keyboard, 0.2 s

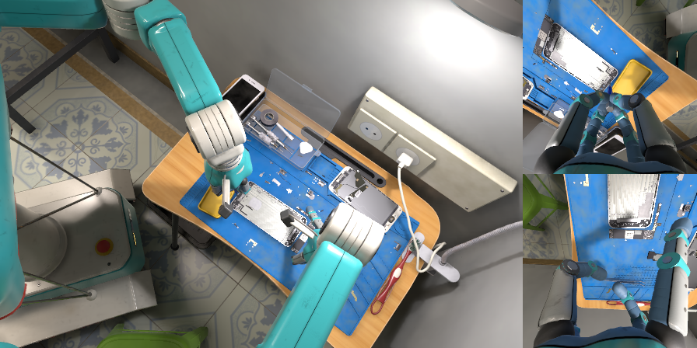R 142 704 105, 0 100 0, 99 0 16, 16, tips 0 -15 111, 93 0 111, 0 14 111, -95 0 110. L -21 686 245, 10 99 -2, -69 5 -73, 3, tips 0 8 123, 8 0 123, 0 -8 123, -9 0 123. Base. Camera 785, 4 93 36, 100 -5 0

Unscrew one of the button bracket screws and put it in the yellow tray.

L> d1 i2 e24 l1 x3
